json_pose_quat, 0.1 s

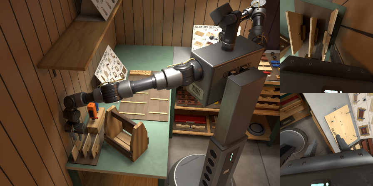R 430 -333 259, 33 -9 -94, 61 -74 29, 62. L 296 838 107, 3 3 -100, 59 81 4, 26. Base. Camera -741 923 1264, 68 -34 -65, -47 -88 -3
{"right": {"position": [0.430, -0.333, 0.259], "rotation": [0.101, 0.921, 0.347, 0.143], "gripper": 0.062}, "left": {"position": [0.296, 0.838, 0.107], "rotation": [0.008, 0.308, 0.951, 0.019], "gripper": 0.026}, "base": [0.000, 0.000, 0.000]}

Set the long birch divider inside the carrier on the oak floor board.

{"left": {"position": [0.297, 0.838, 0.083], "rotation": [0.006, 0.308, 0.951, 0.024]}}
